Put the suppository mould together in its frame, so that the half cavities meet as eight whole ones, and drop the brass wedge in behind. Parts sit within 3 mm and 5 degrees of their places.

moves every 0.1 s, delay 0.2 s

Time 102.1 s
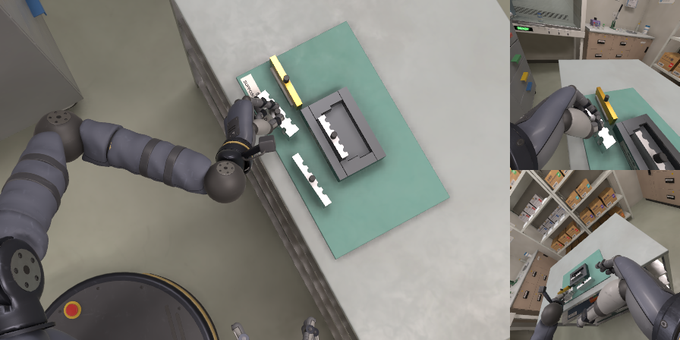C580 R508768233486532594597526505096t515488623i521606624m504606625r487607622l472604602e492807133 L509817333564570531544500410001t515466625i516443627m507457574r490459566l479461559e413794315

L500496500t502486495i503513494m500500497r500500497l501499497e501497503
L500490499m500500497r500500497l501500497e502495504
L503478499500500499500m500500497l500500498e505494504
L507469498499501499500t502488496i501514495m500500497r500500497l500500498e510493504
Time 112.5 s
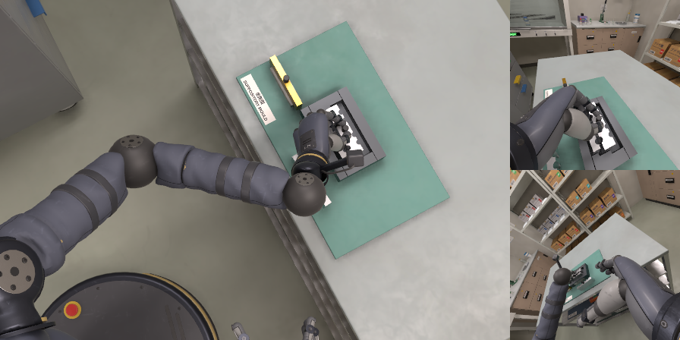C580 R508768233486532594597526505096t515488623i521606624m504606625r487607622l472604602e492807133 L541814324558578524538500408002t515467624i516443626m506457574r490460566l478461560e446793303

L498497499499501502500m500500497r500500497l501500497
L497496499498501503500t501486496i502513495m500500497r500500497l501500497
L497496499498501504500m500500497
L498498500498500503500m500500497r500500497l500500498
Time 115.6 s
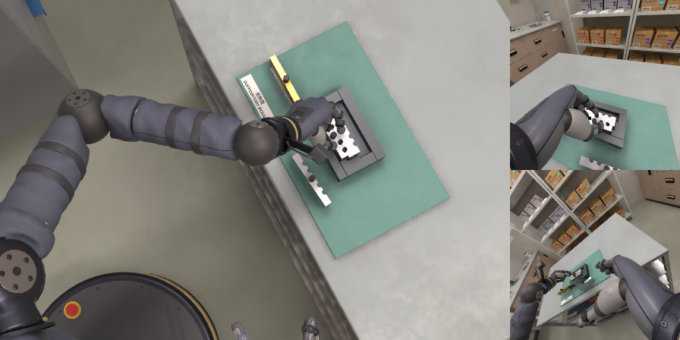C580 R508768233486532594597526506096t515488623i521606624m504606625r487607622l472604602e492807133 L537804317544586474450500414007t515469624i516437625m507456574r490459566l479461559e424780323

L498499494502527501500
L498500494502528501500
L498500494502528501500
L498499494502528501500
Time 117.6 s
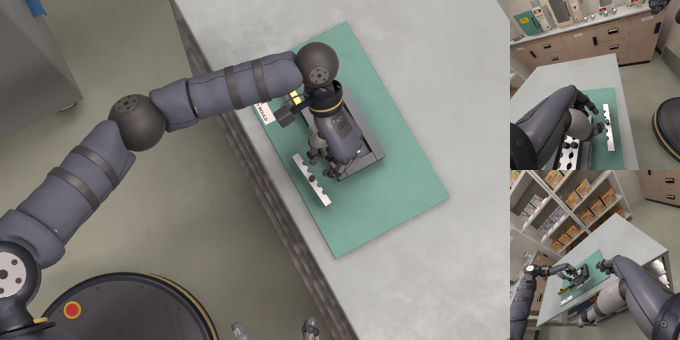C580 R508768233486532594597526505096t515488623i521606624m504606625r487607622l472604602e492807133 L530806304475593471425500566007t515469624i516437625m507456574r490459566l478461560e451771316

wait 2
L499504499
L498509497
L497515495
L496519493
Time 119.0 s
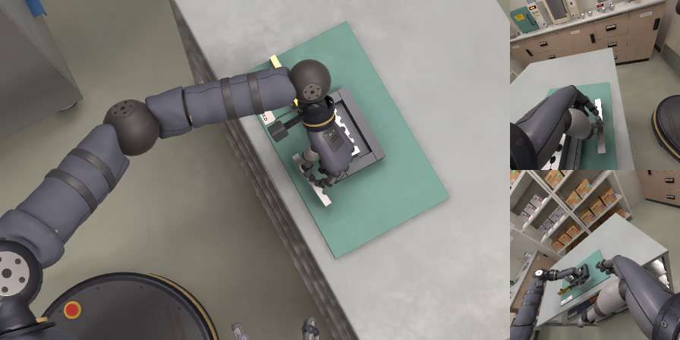C580 R508768233486532594597526505096t515488623i521606624m504606625r487607622l472604602e492807133 L528816301475593471425500566002t515466624i516440625m507456574r490459566l478461560e447777315

Lt501494498i501505498m500500499l501500499
Lt501487496i501508496m500500497r500500497l501500497
L500499500t501486496i502511496
L500496500500498500500t501488496m500500497r500500497l501500497
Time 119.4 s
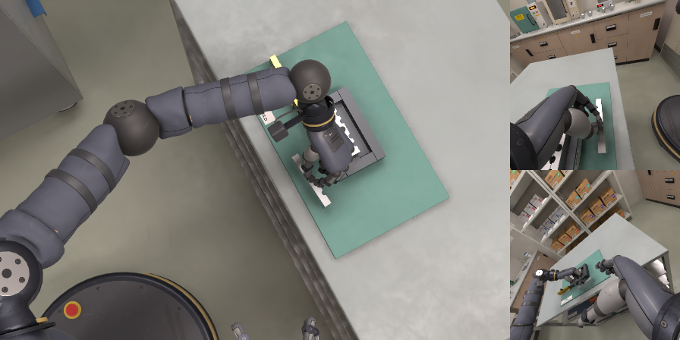C580 R508768233486532594597526505096t515488623i521606624m504606625r487607622l472604602e492807133 L528817301475593471425500566001t515465624i516442625m507456573r490459565l479461558e447777315

L501490501500496500500t501489497i502510497m500500497r500500497l501499497e495495505
L502478503500490500500t502490497m500500497
L503467505501484500500m500500497r500500497l500500498
L504461508501478500500t502491497m500500497r500499497l500500498
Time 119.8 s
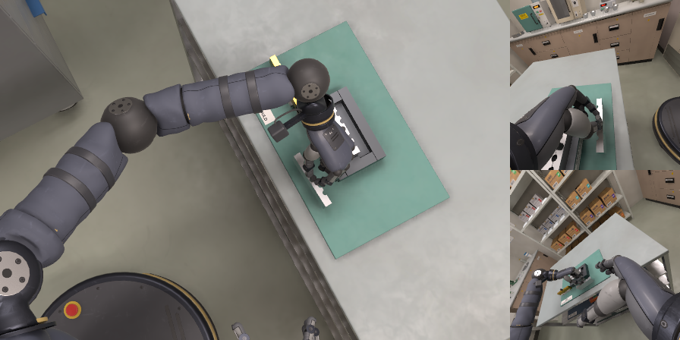C580 R508768233486532594596526506096t515488623i521606624m504606625r487607622l472604602e492807133 L528814301476592470422500562000t514464624i516442625m507456570r490459561l479461555e446776316

L504460509501474501500m500500497l500500498
L505464509501473501500
L505469508501472501500m500500497r500499498l500499499
L505478508501471501500
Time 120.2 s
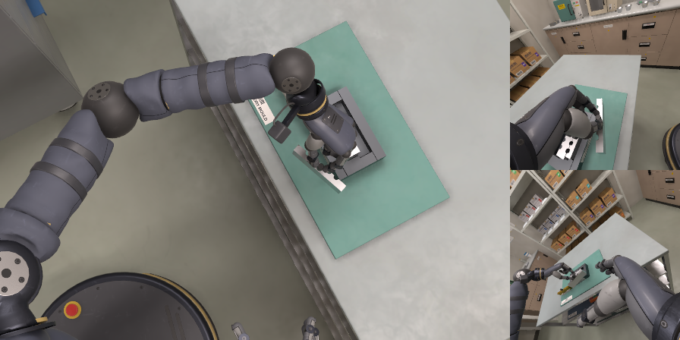C580 R508768233486532594597526506096t515488623i521606624m504606625r487607622l472604602e492807133 L530798304486593466405498532000t515464624i517442625m507456566r490459558l479461553e439772321

L505486509501471501500
L505494509500472501500m500499499r499499499l500499499
L506497508500472501500
L506499508500472501500
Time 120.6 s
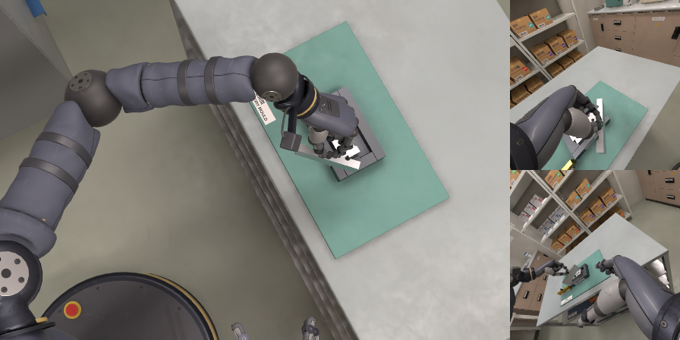C580 R508768233486532594597526506096t515488623i521606624m504606625r487607622l472604602e492807133 L533790308500593464401497490000t515464624i517442625m507456563r490458557l478460552e433769325

L505499507500471501500e500497501
L505500507500471502500e504496500
L505499507500472501500e509500497
L506499507500472501500e513502495
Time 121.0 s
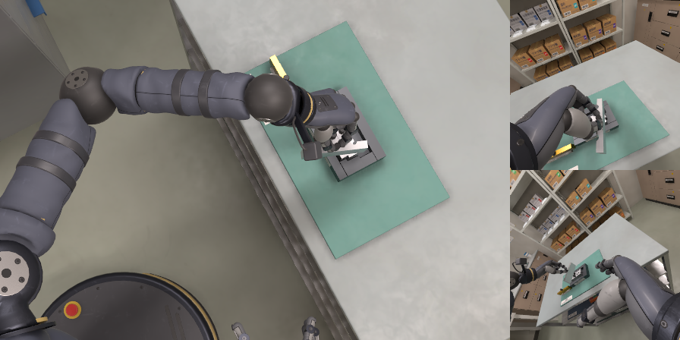C580 R508768233486532594597526505096t515488623i521606624m504606625r487607622l472604602e492807133 L536789312515594468417495445000t515464624i517442625m507455563r489457556l478459551e432767326

L506500507500471502500
L506499508500471502500
L506499507500472501500
L506500507500472501500
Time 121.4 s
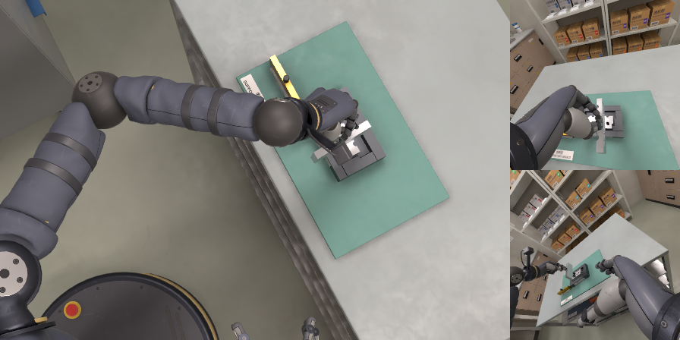C580 R508768233486532594597526505096t515488623i521606624m504606625r487607622l472604602e492807133 L539789316524594475443493418000t515464624i517442625m507455563r489457556l478459551e436768324

L506500507500472501500
L506500507499471502500
L506501506499471502500
L506505506499472501500
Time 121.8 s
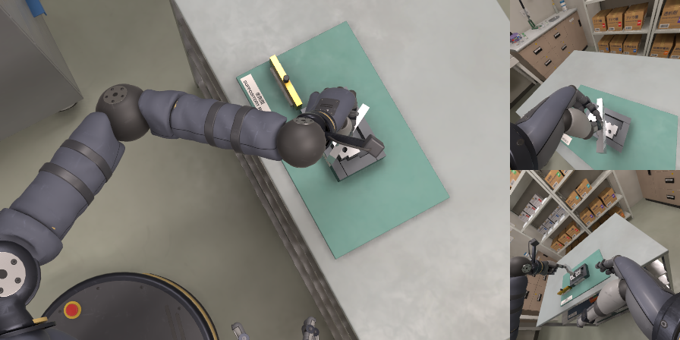C580 R508768233486532594597526505096t515488623i521606624m504606625r487607622l472604602e492807133 L542790319531594487482492402000t515464624i517442625m507455563r489457556l478459551e446769319

L506509507500472501500e524497483
L506513507500472501500
L507513507499472501500t503490497i501509497l500499500
L507514506499473500500
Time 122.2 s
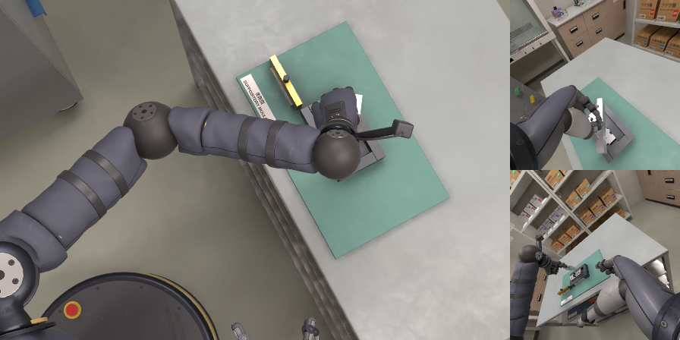C580 R508768233486532594597526505096t515488623i521606624m504606625r487607622l472604602e492807133 L545793323532595501530491405000t515464624i517442625m507455563r489457556l478459551e460768310

L507513506499475500500
L504511505499479501500
L503507504500484500500
L502504502500491500500
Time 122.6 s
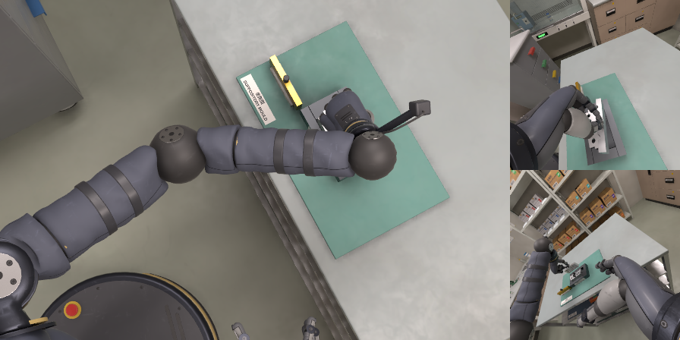C580 R508768233486532594597526505096t515488623i521606624m504606625r487607622l472604602e492807133 L547799326529595509560489420001t516464624i516442625m507455563r489457556l478458551e469768302

L501501501500496500500
hold
hold
hold
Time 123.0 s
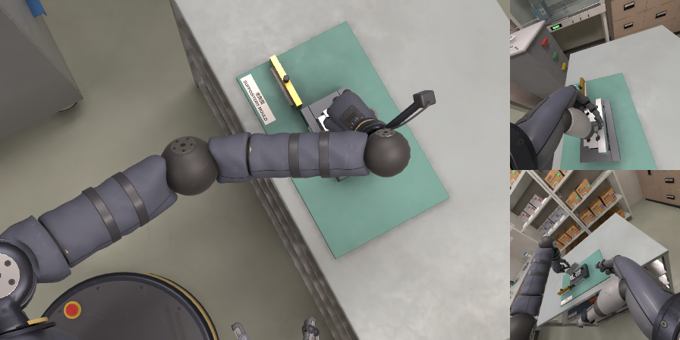C580 R508768233486532594597526505096t515488623i521606624m504606625r487607622l472604602e492807133 L548801327528595513569490429001t516464624i516442625m507455563r489457556l478458551e473765297

hold
hold
L499501500
L499502499
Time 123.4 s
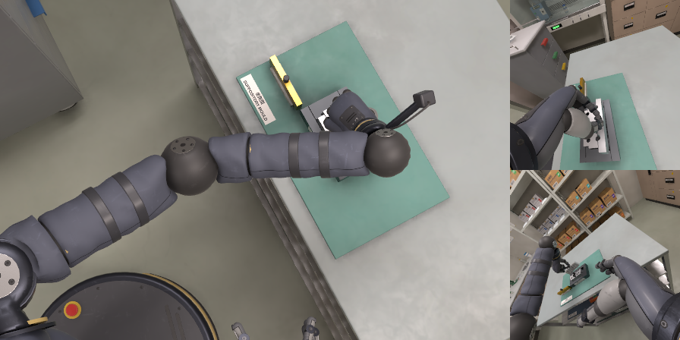C580 R508768233486532594597526505096t515488623i521606624m504606625r487607622l472604602e492807133 L548801327528595513569490428001t516464624i516442625m507455563r489457556l478458551e473765297

L498504499500500501500
L497505499
L496507499499501501500
L497508499
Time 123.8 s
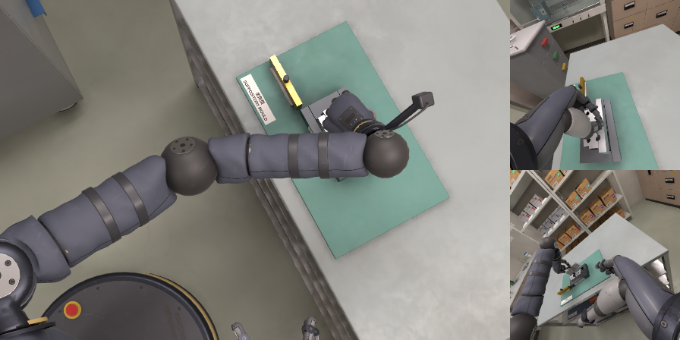C580 R508768233486532594597526505096t515488623i521606624m504606625r487607622l472604602e492807133 L547802327527595513569490428001t516464624i516442625m507455563r489457556l478458551e473766296

L498508499500500501500
L498508499
L499507499
L499505500
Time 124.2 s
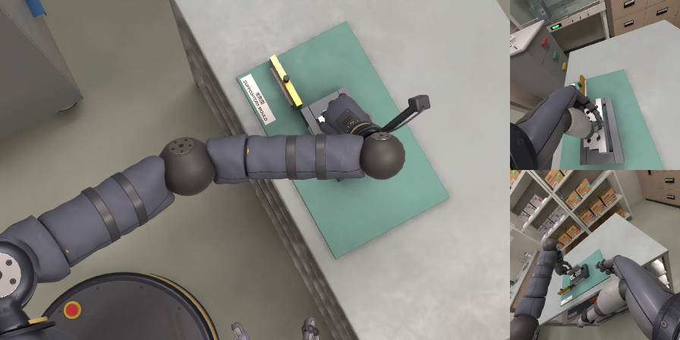C580 R508768233486532594597526505096t515488623i521606624m504606625r487607622l472604602e492807133 L546806327526596512569491428001t516464624i516442625m507455563r489457556l478458551e472768297

L499503501502500501500
L499502501505500502500t501491497
L500503499507501503500
L500503498507501504500
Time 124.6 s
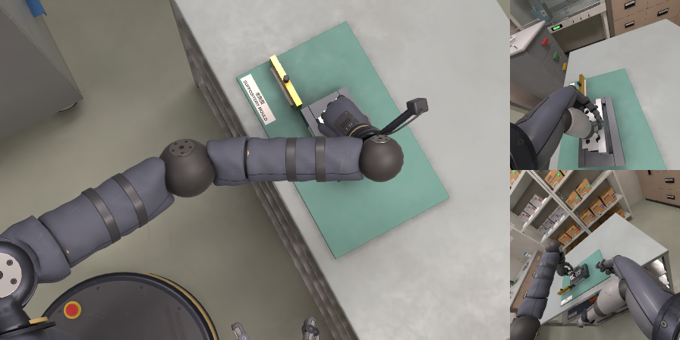C580 R508768233486532594597526505096t515488623i521606624m504606625r487607622l472604602e492807133 L546808327525596514569493428001t516464624i516442625m507455563r489457556l478458551e472769296

L500503498505501503500
L500502499
L499503498501501500500
L498503497
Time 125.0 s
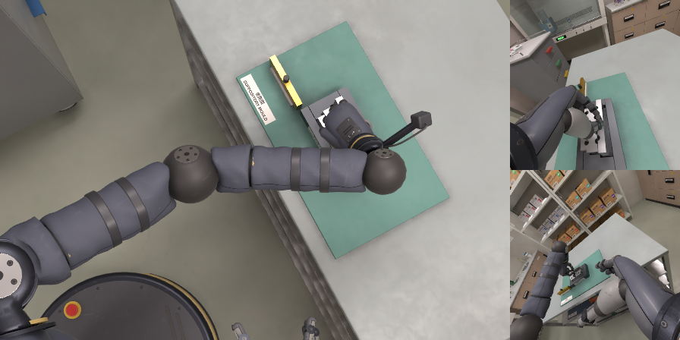C580 R508768233486532594596526505096t515488623i521606624m504606625r487607622l472604602e492807133 L546810327521595522568502427001t516464624i516442625m507455563r489457556l478458551e473770294

L498503497
L499503498
L499503498
L499502498
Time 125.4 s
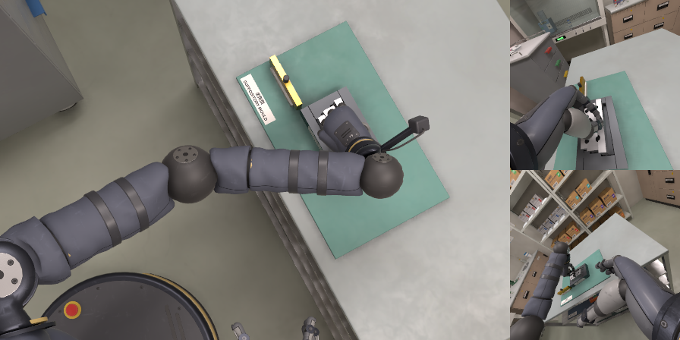C580 R508768233486532594597526505096t515488623i521606624m504606625r487607622l472604602e492807133 L545812326521595522567503426001t516464624i516442625m507455563r489457556l478458551e473771294

L499502499
L499502499
hold
L500500500
